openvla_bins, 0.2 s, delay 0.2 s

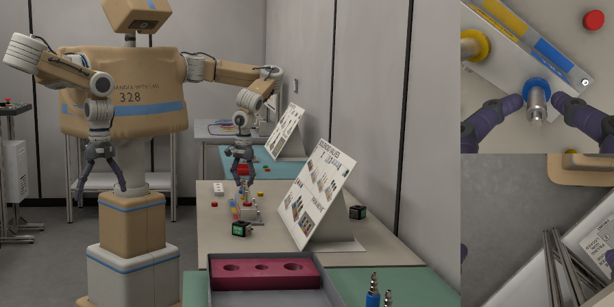R -367 108 1605, -1 98 18, 71 -12 69, 126, tips 0 -74 146, 0 74 147. L 46 109 2052, -1 98 19, -70 -14 70, 25, tips 0 21 146, 0 -21 146. Base. Camera 1426, 1 -98 -19

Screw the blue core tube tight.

128 128 128 128 128 128 255 128 128 128 128 128 128 128 128 128 128 128 128 18 128 124 128 128 131 128 128 128 128
